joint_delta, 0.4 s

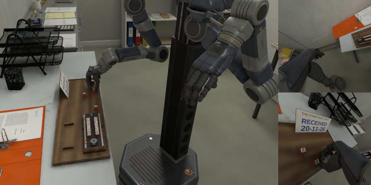R joints 33 -24 -36 115 -50 -85 75, 300 -258 769, 0 0 -100, 25 -97 0, 20, tips 15 29 125, 24 64 125, 6 64 126, -10 40 66, -21 39 59. L joints -87 -67 146 114 81 -112 3, 321 430 1111, 0 0 -100, -100 0 0, 96, tips 15 12 123, 21 -106 124, 4 -106 125, -13 -107 122, -28 -104 102. Torso joints 575. Base. Camera 810 773 1461, -53 -66 -54, -79 61 4

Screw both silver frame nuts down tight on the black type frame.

R500500500500500500500483t501509498i499497500m500495498r500500499l500500499 B500500500
